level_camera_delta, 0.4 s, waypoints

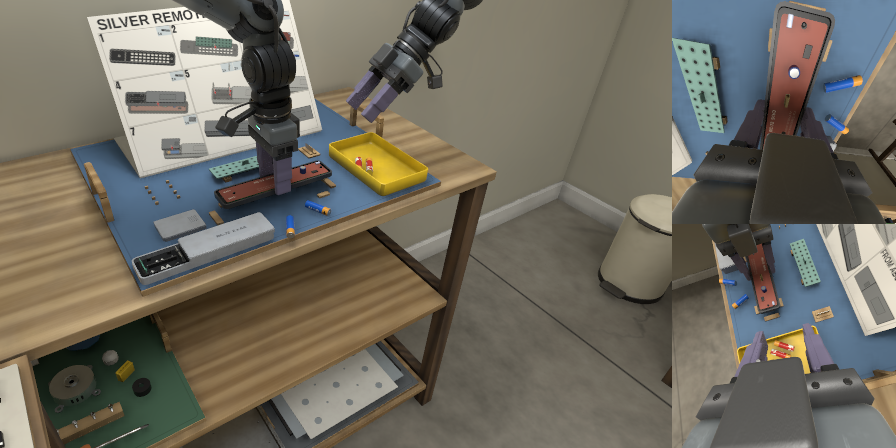R 66 386 898, -62 73 -29, -44 -1 90, 53. L -93 476 771, 1 100 1, 54 0 -84, 53. Base. Camera 530, 2 60 80, 100 -4 0

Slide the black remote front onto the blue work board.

R501513487517494470490 L500520493499497501490 B500500500
